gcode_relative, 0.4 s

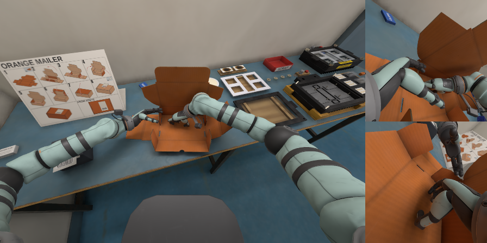R 508 20 1, 1 0 -100, 19 98 0, 32, tips 12 9 91, 13 70 91, 5 37 63. L 500 109 100, -2 -100 -3, -92 1 39, 81, tips 13 12 103, 18 -90 104, 7 -82 106. Base. Head 0 46. Camera 155 0 554, 57 0 -82, 0 -100 0

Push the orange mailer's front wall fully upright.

T1 G91 G1 X0.0 Y0.0 Z0.0 A0.0 B0.0 C0.0 S34.3
T1 M100 (thumb) 1.8 0.1 0.0
T2 G91 G1 X-1.9 Y0.0 Z-2.5
T2 M100 (middle) -4.8 -6.5 -1.2
